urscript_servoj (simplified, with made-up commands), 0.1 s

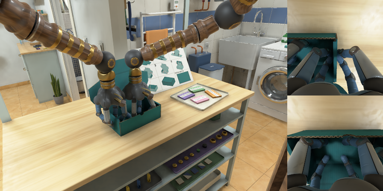R joints 33 53 -108 82 53 -71 15, 609 -77 881, 0 0 -100, 68 74 0, 69, tips 0 -44 179, 44 0 179, 0 44 179, -44 0 179. L joints 23 70 -125 85 69 -56 33, 603 60 897, 0 0 -100, -74 67 0, 9, tips 0 16 175, 14 -2 174, 3 -13 173, -13 4 173. Torso joints 624. Base. Camera -68 329 1377, 75 -49 -44, -57 -82 -4
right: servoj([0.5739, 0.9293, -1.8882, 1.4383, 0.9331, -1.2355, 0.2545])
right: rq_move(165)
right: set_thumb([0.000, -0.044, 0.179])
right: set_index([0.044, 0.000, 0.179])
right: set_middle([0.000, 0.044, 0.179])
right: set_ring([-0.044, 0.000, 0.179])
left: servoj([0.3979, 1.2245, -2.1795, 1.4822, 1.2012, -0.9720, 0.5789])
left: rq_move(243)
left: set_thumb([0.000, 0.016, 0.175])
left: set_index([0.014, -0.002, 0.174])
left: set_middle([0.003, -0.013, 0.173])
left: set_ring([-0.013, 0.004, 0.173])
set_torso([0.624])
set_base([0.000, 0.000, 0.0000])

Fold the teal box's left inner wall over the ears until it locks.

right: servoj([0.5699, 0.9235, -1.8900, 1.4239, 0.9319, -1.2262, 0.2493])
right: set_index([0.047, 0.000, 0.180])
right: set_middle([0.000, 0.045, 0.179])
right: set_ring([-0.045, -0.001, 0.179])
left: servoj([0.3930, 1.2087, -2.1809, 1.4594, 1.2020, -0.9627, 0.5670])
left: rq_move(255)
left: set_thumb([0.000, 0.001, 0.166])
left: set_index([-0.003, 0.004, 0.163])
left: set_middle([0.001, 0.010, 0.156])
left: set_ring([0.003, -0.004, 0.163])
set_torso([0.623])
set_base([0.000, 0.000, 0.0005])
